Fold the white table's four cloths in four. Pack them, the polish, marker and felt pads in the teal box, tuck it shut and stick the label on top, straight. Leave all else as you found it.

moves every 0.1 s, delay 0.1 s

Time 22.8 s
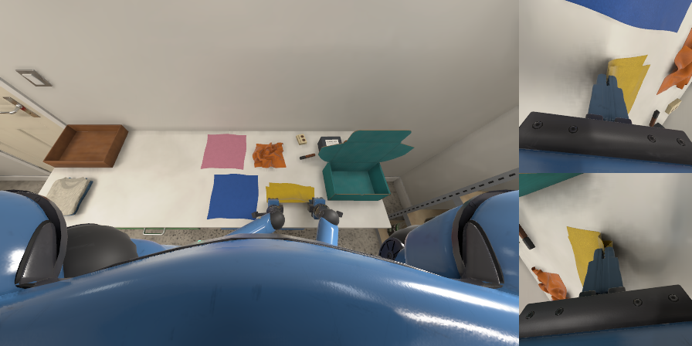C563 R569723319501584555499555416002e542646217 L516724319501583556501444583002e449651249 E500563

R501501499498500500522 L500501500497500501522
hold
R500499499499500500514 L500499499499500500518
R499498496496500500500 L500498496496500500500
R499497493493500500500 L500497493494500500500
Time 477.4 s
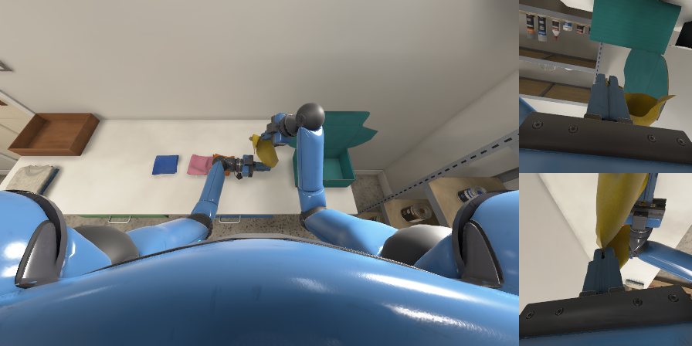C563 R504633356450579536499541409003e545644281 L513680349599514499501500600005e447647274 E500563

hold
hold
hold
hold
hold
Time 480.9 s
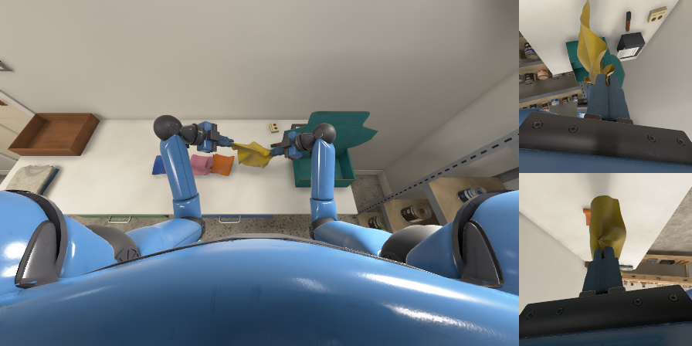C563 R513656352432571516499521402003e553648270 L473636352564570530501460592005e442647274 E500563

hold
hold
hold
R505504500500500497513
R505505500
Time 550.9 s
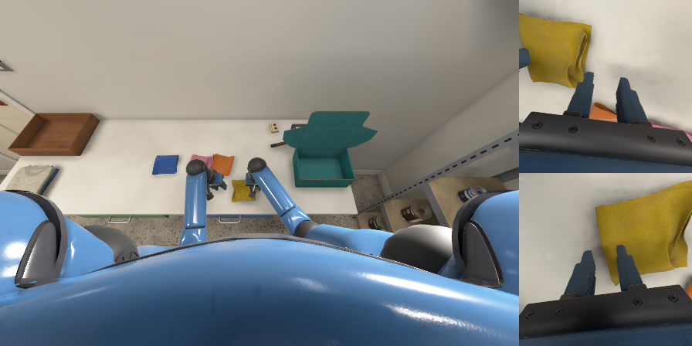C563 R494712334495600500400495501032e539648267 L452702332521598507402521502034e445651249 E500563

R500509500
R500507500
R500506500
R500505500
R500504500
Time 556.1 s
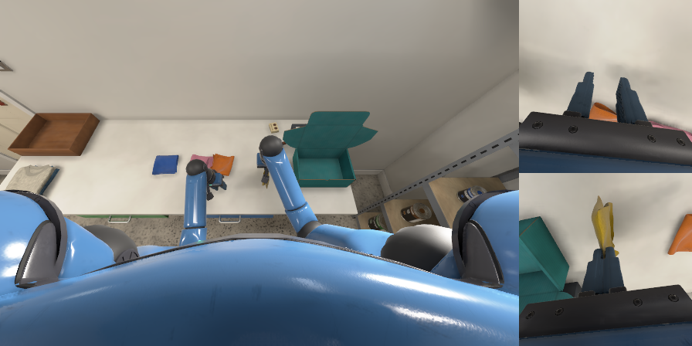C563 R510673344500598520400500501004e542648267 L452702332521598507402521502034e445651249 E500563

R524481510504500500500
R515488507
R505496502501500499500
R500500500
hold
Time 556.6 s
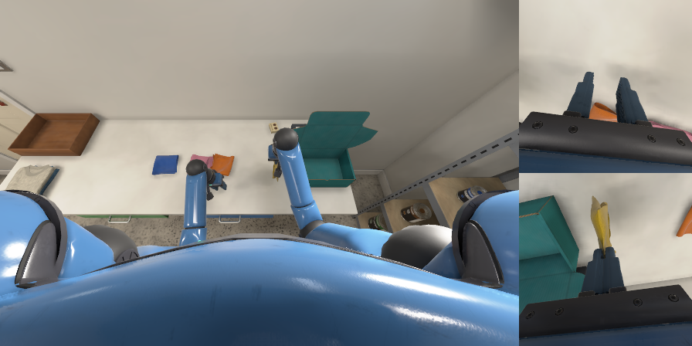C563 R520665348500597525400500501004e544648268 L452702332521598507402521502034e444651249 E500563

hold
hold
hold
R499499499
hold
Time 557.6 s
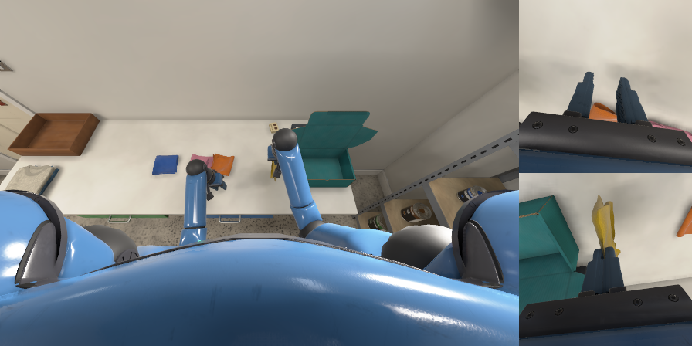C563 R520665348501597525400501501004e544648268 L452702332521598507402521502034e445651249 E500563

hold
hold
hold
hold
hold
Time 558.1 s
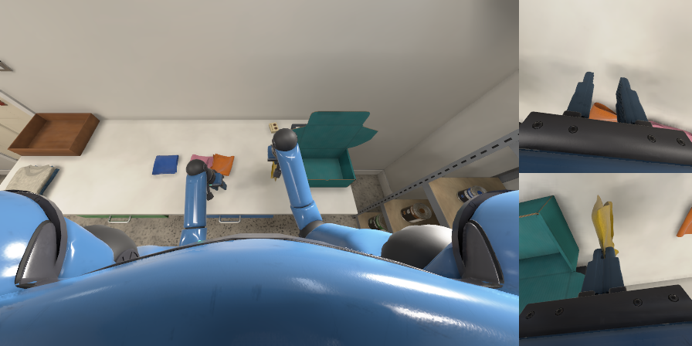C563 R520665348501597525400501501004e544648268 L452702332521598507402521502034e445651249 E500563

hold
hold
hold
hold
hold
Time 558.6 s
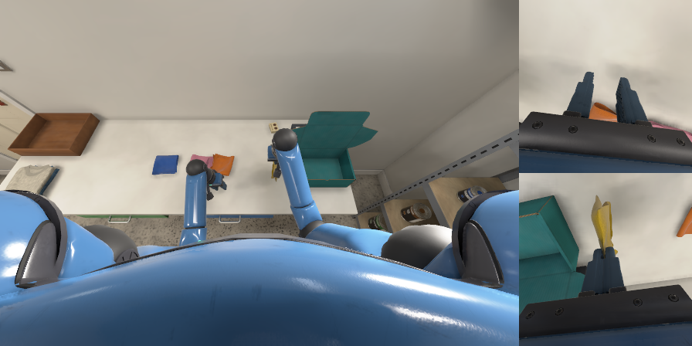C563 R520665348501597525400501501004e544648268 L452702332521598507402521502034e445651249 E500563

hold
hold
hold
hold
hold
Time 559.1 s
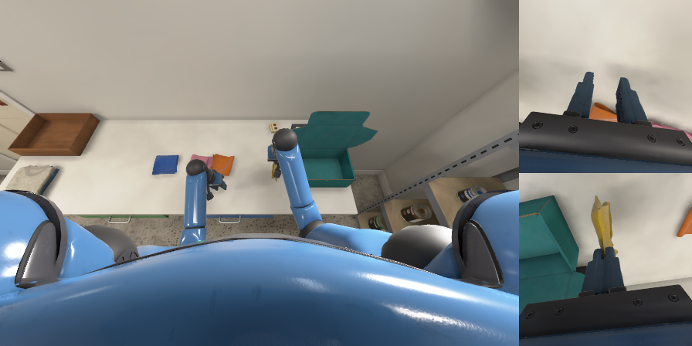C563 R520665348501597525400501501004e544648268 L452702332521598507402521502034e445651249 E500563

hold
R505493503502500500500
R511486507503500500500
R514484508503500500500
R516486508503500500500
R517487507504500500500
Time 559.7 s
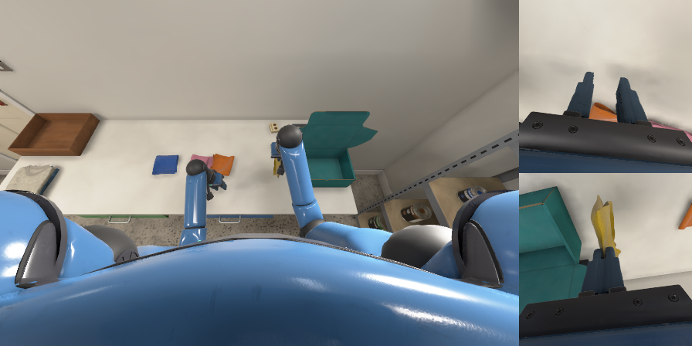C563 R524660350501596529400500501004e544647270 L452702332521598507402521502034e445651249 E500563

R518489506504500500500
R520491506503500500500
R521493506503500500500
R524494505
R527496504
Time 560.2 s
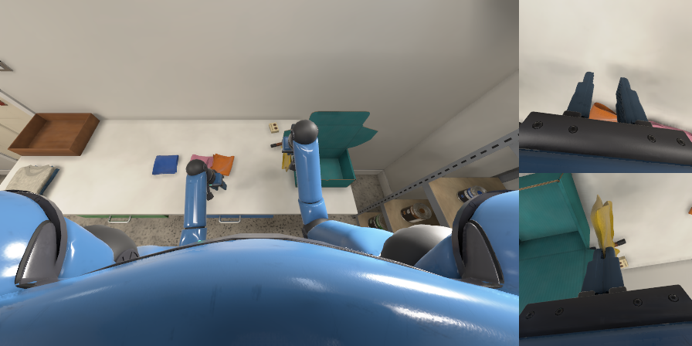C563 R534655354500594535400500501004e547647271 L452702332521598507402521502034e445651249 E500563

R530496504
R533497504
R534497504
R534498503
R531498503
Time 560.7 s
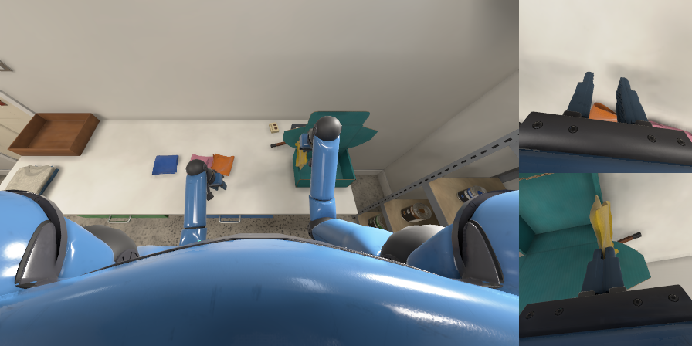C563 R551653356500594535400500501004e552647272 L452702332521598507402521502034e445651249 E500563

R528499503
R526501502
R525503502498500500500
R524506502497500500500
R523508502497500499500
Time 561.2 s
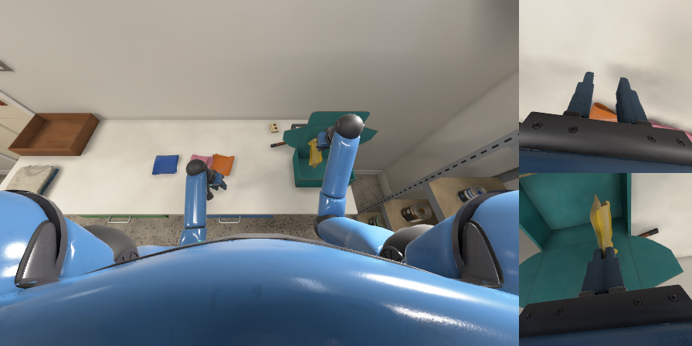C563 R568654357500594533400500501004e558646275 L452702332521598507402521502034e445651249 E500563

R521511502497500499500
R518512501497501500500
R514512501498501500500
R509512502498500500500
R503514502496500500500
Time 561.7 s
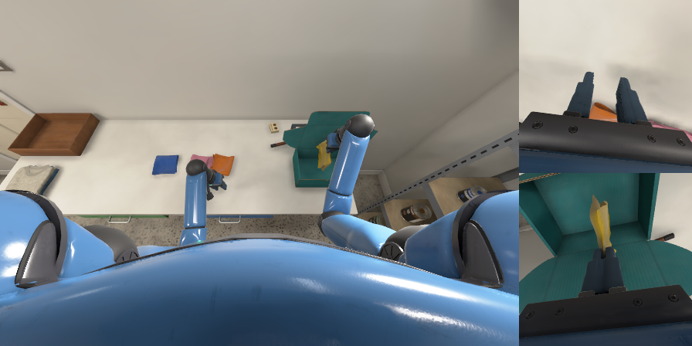C563 R577659358500596529400500501004e560646276 L452702332521598507402521502034e445651249 E500563

R499515502496500500500
R497517503496500499500
R497519503495500499500
R496519503495500500500
R495517503496500500500
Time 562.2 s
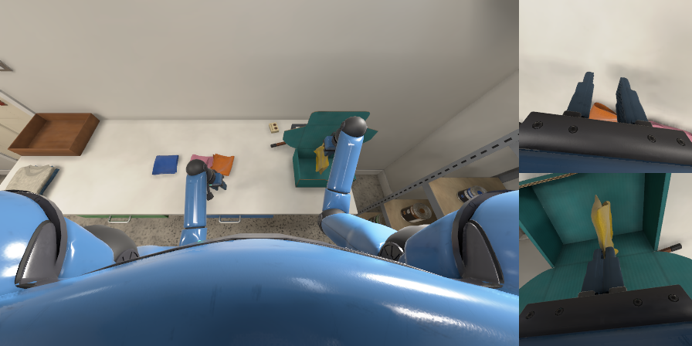C563 R578669359501598521400501501004e560645277 L452702332521598507402521502034e445651249 E500563

R494515502496500500500
R493513502496500500500
R492511502497500500500
R491509501498500500500
R490507501498500500500
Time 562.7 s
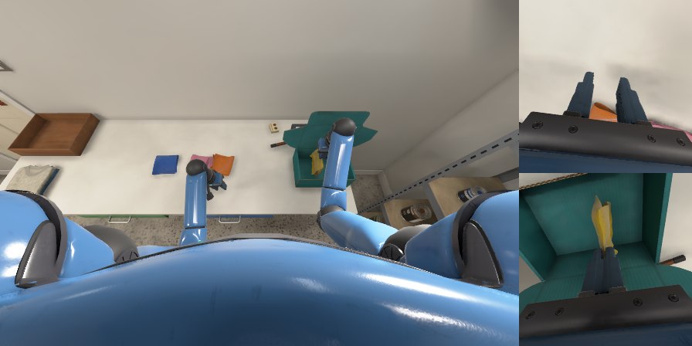C563 R574677361501599513400501501004e559644279 L452702332521598507402521502034e445651249 E500563

R488506501
R485505502499500500500
R484505501498500501500
R483504501
R484502501499500500500
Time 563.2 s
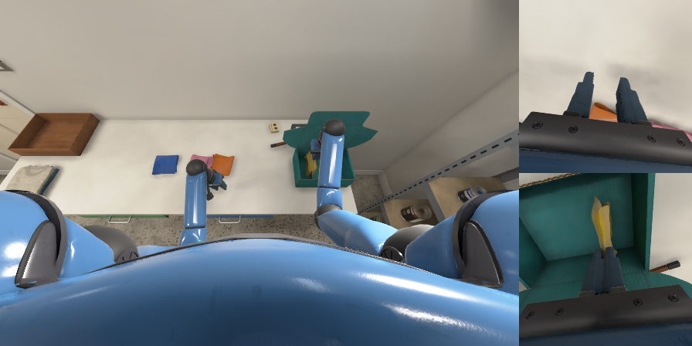C563 R567681362500600510400500501004e557644280 L452702332521598507402521502034e445651249 E500563

R490500500
hold
hold
R500500500
hold
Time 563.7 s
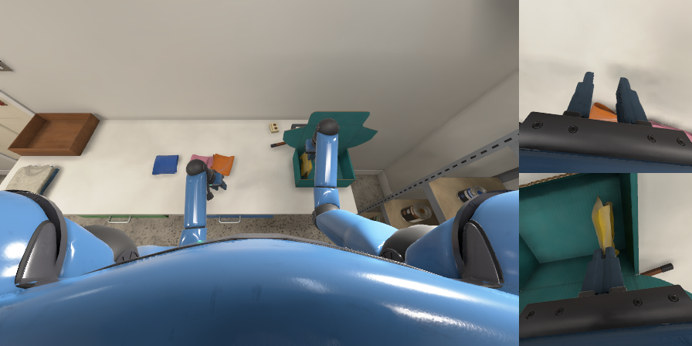C563 R562681362500600509400500501004e556644280 L452702332521598507402521502034e445651249 E500563

hold
hold
hold
hold
hold
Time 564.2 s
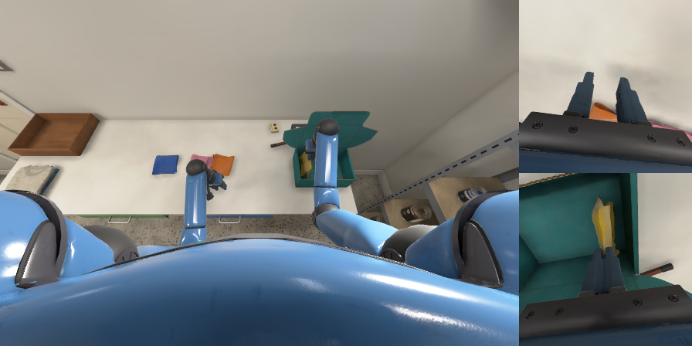C563 R562681362500600509400500501004e556644280 L452702332521598507402521502034e445651249 E500563

hold
hold
hold
hold
R499500499499500500500
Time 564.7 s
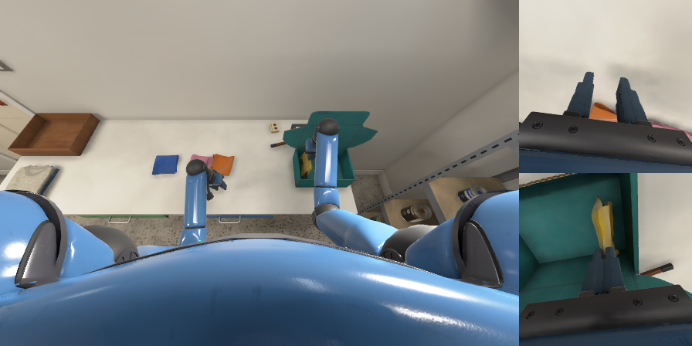C563 R562681362500600509400500501004e556644280 L452702332521598507402521502034e445651249 E500563

R494502499
R488505500498500500500
R488507500497500500500
R492507500498500500500
R497508500498500501500
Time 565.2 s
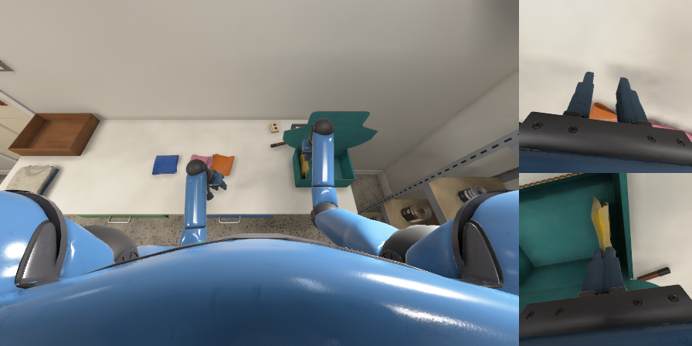C563 R558683362500600506400500501004e554644281 L452702332521598507402521502034e445651249 E500563

R501509500498500503500
R503510500499500504500
R504512499499500503500
R505512499499500503500
R506512500499500503500
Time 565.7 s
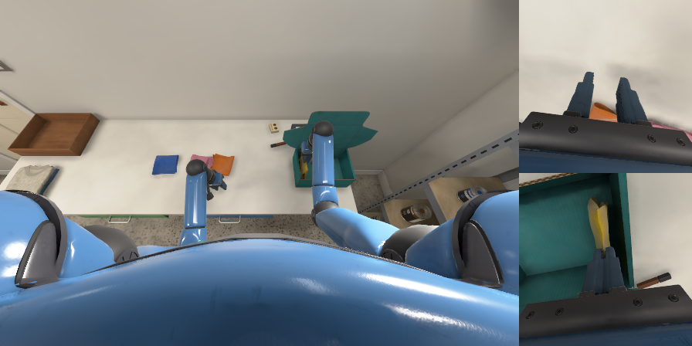C563 R559689362496600502400496501004e555643282 L452702332521598507402521502034e445651249 E500563

R507512500499500503500
R508512500499500503500
R509512500500500503500
R511512500500500504500
R513512500500500504500
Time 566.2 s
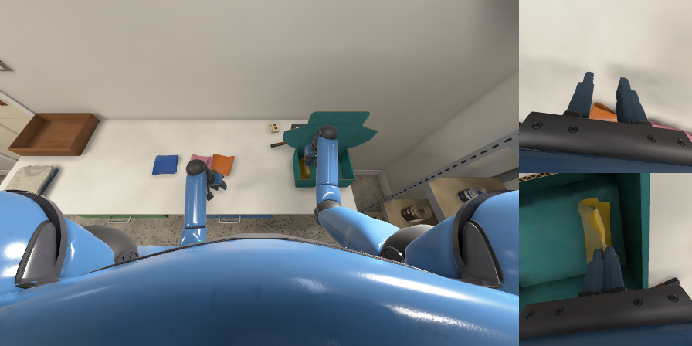C563 R563696362490599501401490501004e558643283 L452702332521598507402521502034e445651249 E500563

R514511500500500504500
R514512500500500503500
R514512499499500503500
R514511499499500503500
R514510500500500504500
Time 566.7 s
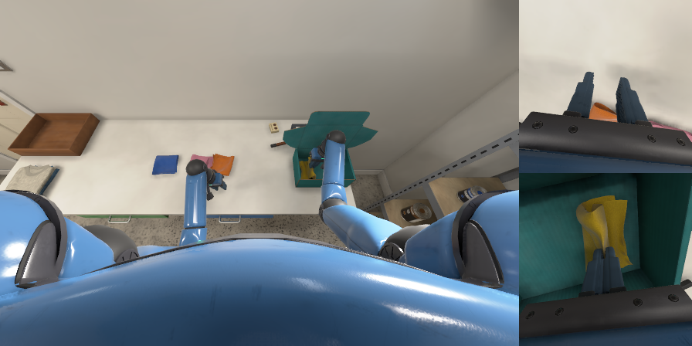C563 R570703362483598500402483501004e562642284 L452702332521598507402521502034e445651249 E500563

R513509500500500504500
R513509500500500503500
R513509500500500503500
R512508500500500503500
R512507499500500503500
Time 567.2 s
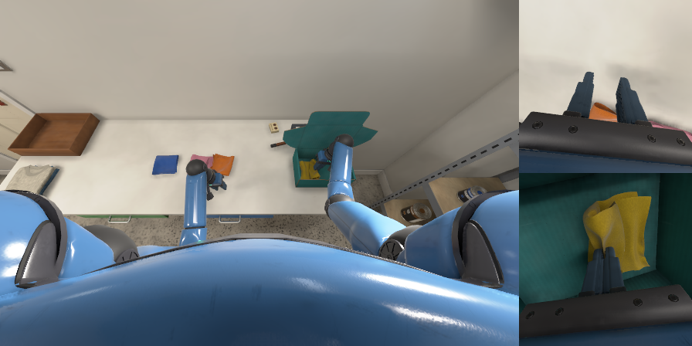C563 R578708362476597500403476501004e567640287 L452702332521598507402521502034e445651249 E500563

R512507499501500503500
R513507500501500503500
R512506500500500503500
R507503500
R502501500
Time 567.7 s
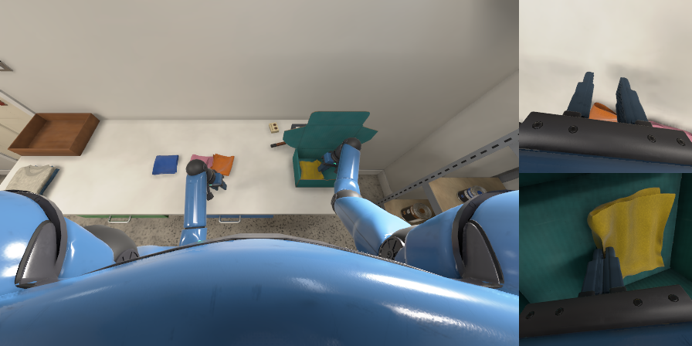C563 R584712362470595500405470501004e572637290 L452702332521598507402521502034e445651249 E500563

hold
hold
R500499500500500499506
R500500500500500498516
R500500499500500498500
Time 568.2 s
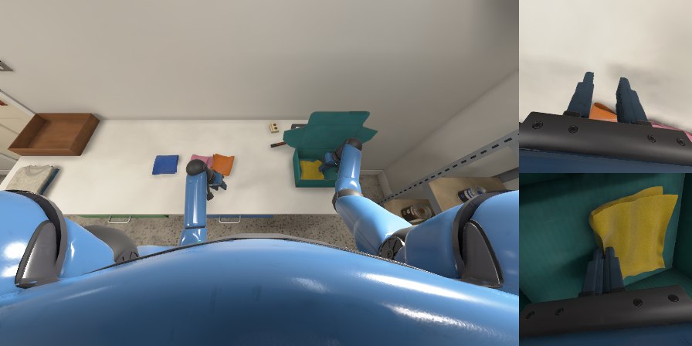C563 R585713362470595500405470501004e572637291 L452702332521598507402521502034e445651249 E500563

R502500499500500498519
R506498500500500496500
R510495500500500494503
R511492499500500493500
R511489499500500493500
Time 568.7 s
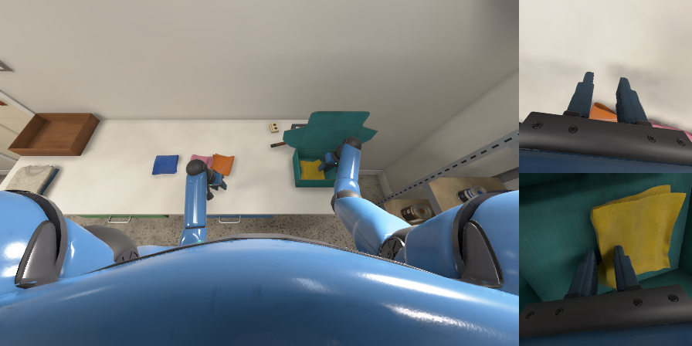C563 R588711362478598500402478501026e571638289 L452702332521598507402521502034e445651249 E500563

R506483499501500494500
R501475499502500494504
R498466498503500495500
R497461496503500495500
R496461495503500495500
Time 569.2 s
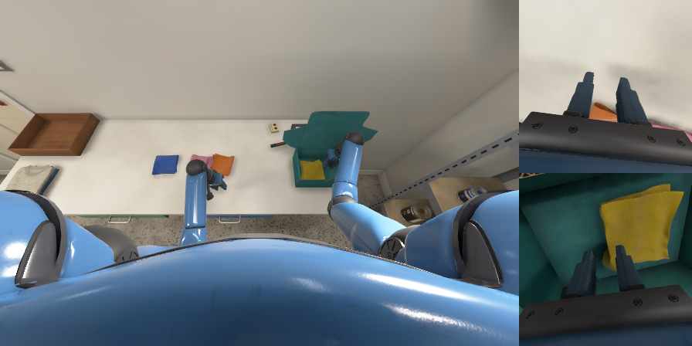C563 R590700361488599503401488501030e568641285 L452702332521598506402521502034e445651249 E500563

R495465495503501495500
R492471494504501496500
R489476493505500497503
R484480491505500498500
R479483489506500498500 L500499500
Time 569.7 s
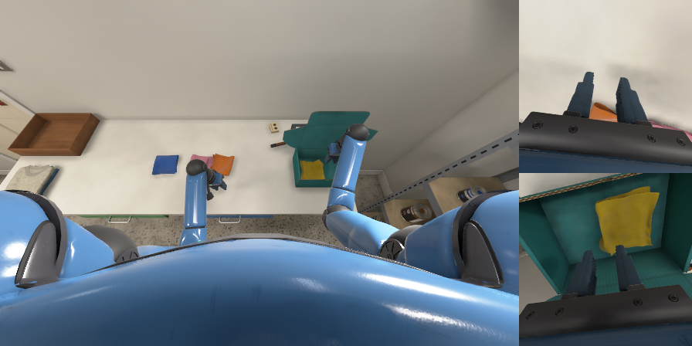C563 R586682358497599511400497501030e564644278 L452702332521598506402521502034e445651249 E500563

R475486487506500498500
R475488487505500498500
R484493492503500499500
R495498497
hold
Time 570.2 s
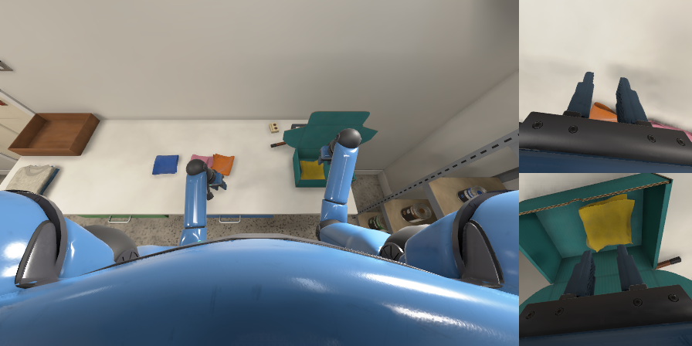C563 R575675352501598520400501501033e558648269 L452702333521598507402521502034e445651249 E500563

hold
hold
R483500497
R467500494499501500500
R461500493
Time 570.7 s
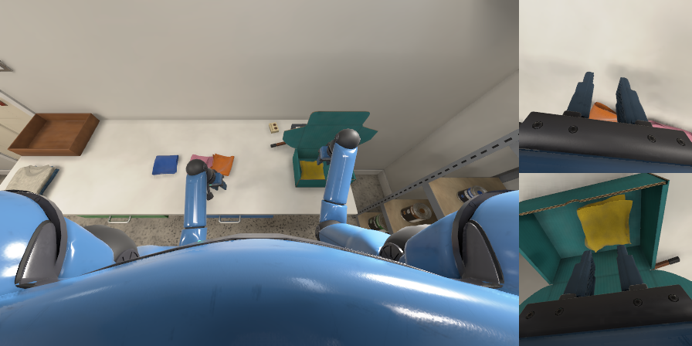C563 R572675352500598520400500501033e557648267 L452702332521598506402521502034e444651249 E500563

R462500495499501501500
R463502496498501501500
R464503496
R465502497499501501500
R466502498499502501500
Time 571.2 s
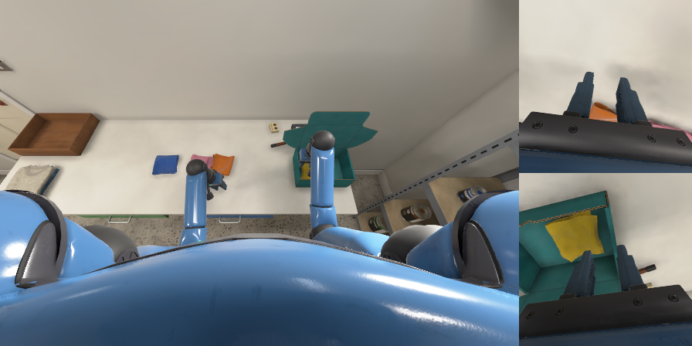C563 R551676349501598518400500503033e552649265 L452702332521598507402521502034e445651249 E500563

R466505499497502501500
R466509499496502501500
R466514500496503502500
R467518501495504502500
R468523502495503502500
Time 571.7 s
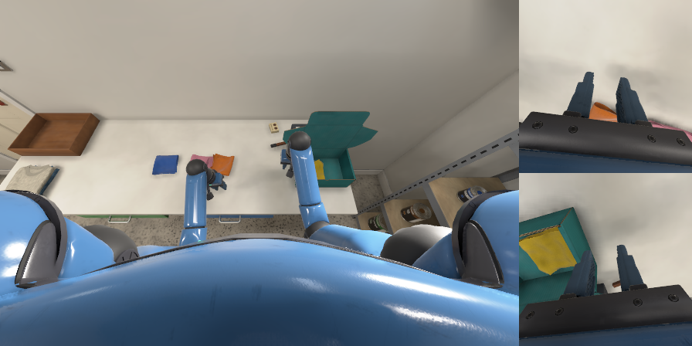C563 R530681349499599511400498509033e547648269 L452702332521598507402521502034e445651249 E500563

R469526502496503502500
R469529502496503502500
R471529503496503502500
R482517502
hold
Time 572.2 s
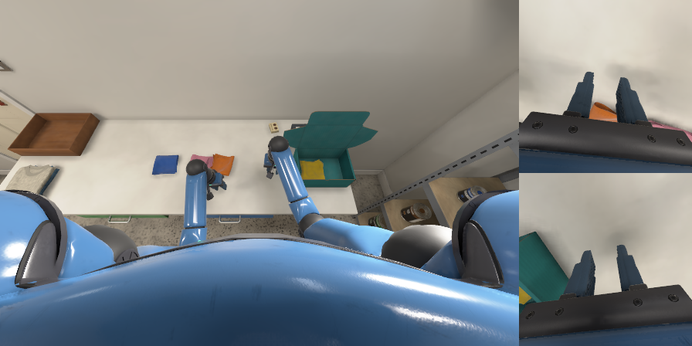C563 R515695350497600504401497514033e543646273 L452702332521598507402521502034e445651249 E500563

hold
hold
R501500500
hold
R500500500499500500500 B501503500
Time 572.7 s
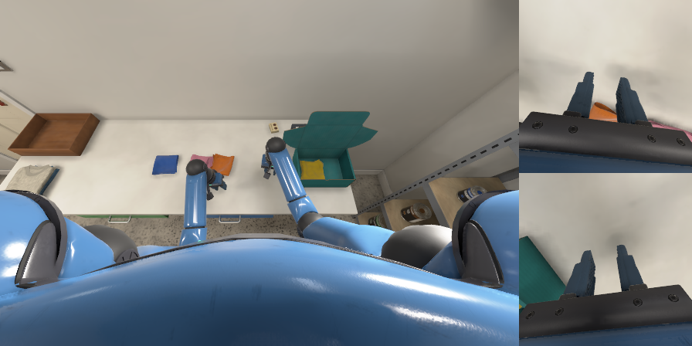C563 R513696350497600504401496515033e542646274 L452702332521598507402521502034e444651249 E500563

B504512500
B509524500
B514536500
B517546500
B519554501
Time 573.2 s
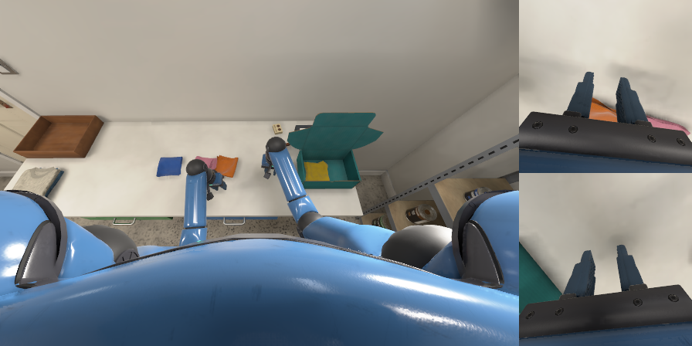C563 R512696351496600503401496515033e540646275 L451702333520598507402520502034e442651250 E500563

B521557501
B521557500
B520554500
B517548500
B515540500
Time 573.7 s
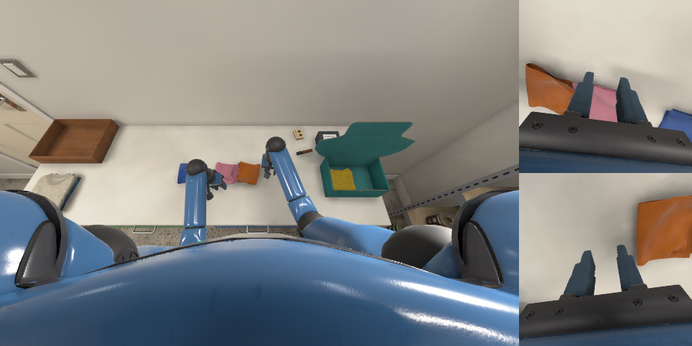C563 R514696350497600503401497515033e543646274 L452702332521598506402521502034e446651249 E500563

B511530500
B507519500
hold
hold
R505502499 B500500500
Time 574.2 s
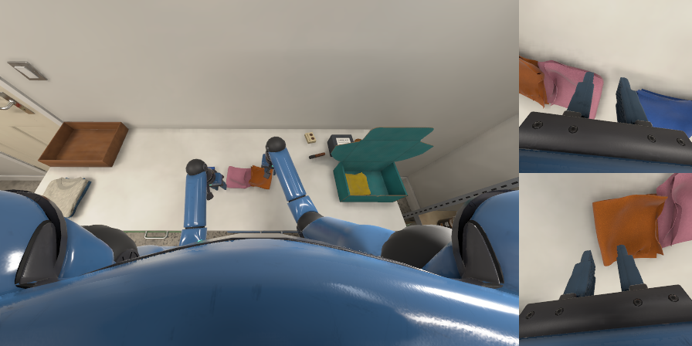C563 R514696350497600503401497515033e544646273 L453703332521598506402521502034e447651248 E500563

R506515501500501501500
R505529503499503502503
R503531503499503502500
R503526502499503502500
R503519501
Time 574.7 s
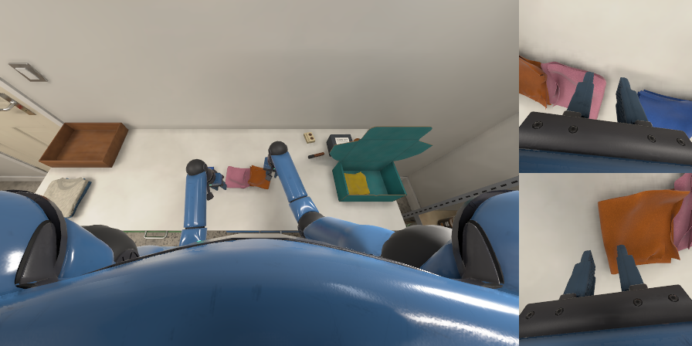C563 R516706351495600502402494518035e544646274 L452702332521598507402521502034e445651249 E500563

R502514500
R501511499
R500509499
R499508500
R499507500
